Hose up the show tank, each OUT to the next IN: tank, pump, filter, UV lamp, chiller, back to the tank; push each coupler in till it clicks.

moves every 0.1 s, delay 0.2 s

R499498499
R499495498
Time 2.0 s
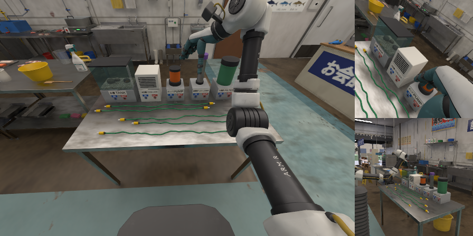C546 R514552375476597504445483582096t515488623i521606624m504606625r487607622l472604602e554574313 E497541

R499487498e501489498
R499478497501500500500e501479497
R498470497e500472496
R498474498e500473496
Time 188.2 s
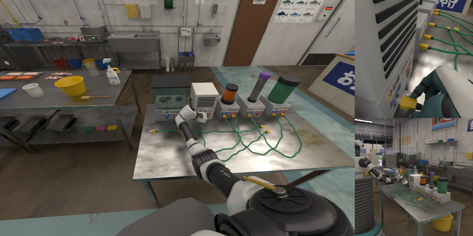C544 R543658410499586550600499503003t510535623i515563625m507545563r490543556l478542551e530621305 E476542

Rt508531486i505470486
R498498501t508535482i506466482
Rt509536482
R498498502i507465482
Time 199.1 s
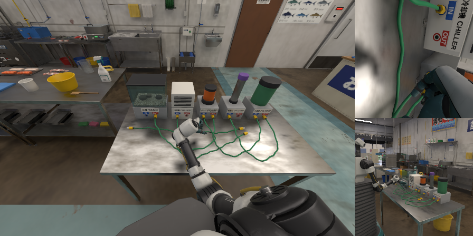C544 R545653376578562511469522593022t515521624i515573625m507543574r490540566l478539560e536637277 E476542

B477457508
B477456509
B477456509
B478457508
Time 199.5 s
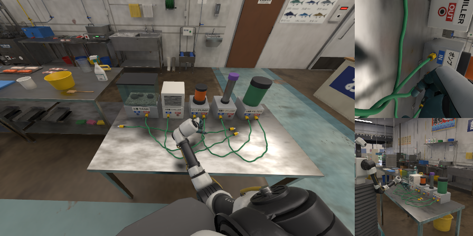C544 R544653376578562511469522593022t515521624i515573625m507543574r490540566l478539560e537637277 E476542

B478458507
B479460507
B480462507
B481464507
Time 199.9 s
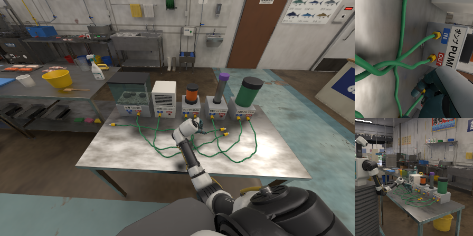C544 R544653376578562511469522593022t515521624i515573625m507543574r490540566l478539560e535637277 E476542

B482465507
B483468506
B484470506
B486473505
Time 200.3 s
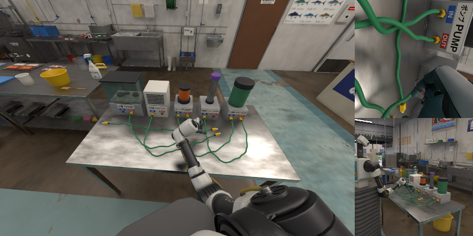C544 R544653376578562511469522593022t515521624i515573625m507543574r490540566l478539560e535637277 E476542

B487476505
B489479504
B490482503
B492485503
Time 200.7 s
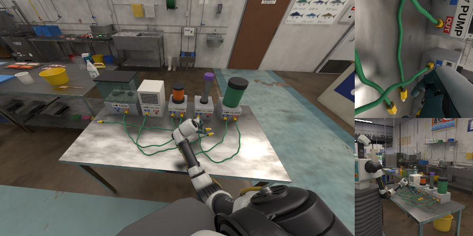C544 R544653376578562511469522593022t515521624i515573625m507543574r490540566l478539560e534637277 E476542

B494488502
B496491501
B497495501
hold
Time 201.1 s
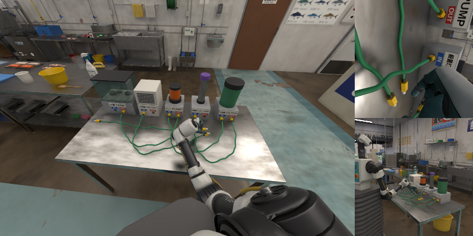C544 R544653376578562511469522593022t515521624i515573625m507543574r490540566l478539560e534637277 E476542

hold
hold
hold
hold
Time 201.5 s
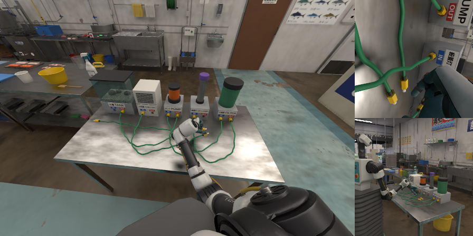C544 R544653376578562511469522593022t515521624i515573625m507543574r490540566l478539560e535637277 E476542

hold
hold
hold
R503508501500498500500
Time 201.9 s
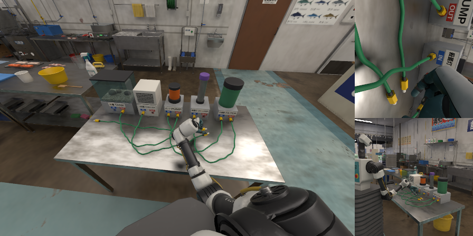C544 R545653376578562511469522593022t515521624i515573625m507543574r490540566l478539560e535637277 E476542

R507518503500497500500
R510526503500497500500
R509527503500497501500t500505500i500495500
R506521502
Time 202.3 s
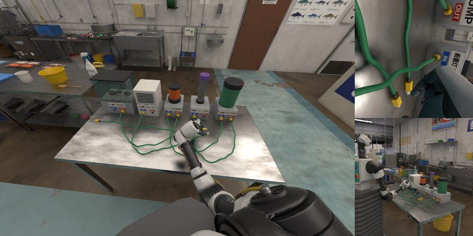C544 R547658377578562513467523592022t515521624i515573625m507543574r490540566l478539560e537638276 E476542

R503514501i500495500
R500507500t500504500i500495500
R500502499t500504500i500495500
Rt500504500i501495500
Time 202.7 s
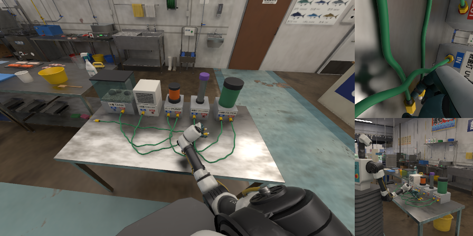C544 R549666379577562515465522591014t515526624i515567625m507543574r490540566l478539560e541638275 E476542

Rt500504500i501494500
Rt500504500i501494500
Rt500504500i501494500
Rt500506499i501493498
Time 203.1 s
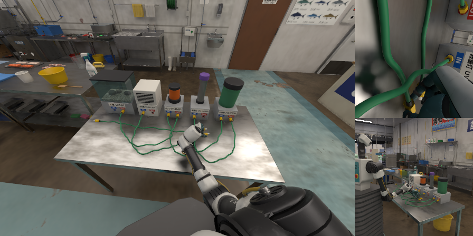C544 R549666379577562515465522591007t515531624i515562626m507543574r490540566l478539560e541638275 E476542

Rt501517495i503482494m500500498r500501498l500500498
Rt502527490i505473488m500500497r500500497l501500497
Rt503528489i506471487m500500497r500500497
Rm500500497r500500497l501501497
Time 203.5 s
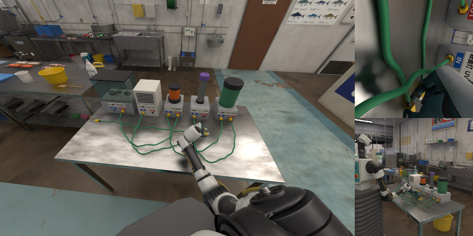C544 R549666379577562515465522591004t515532625i515560626m507543573r490540565l478539559e541638275 E476542

Rm500500497r500500497
Rm500500497r500500497l500500498
Rt503528489m500500497r500500497l500500498
hold
R499496498500499498500m500500497r500501497l500501498
R499487499502499494500
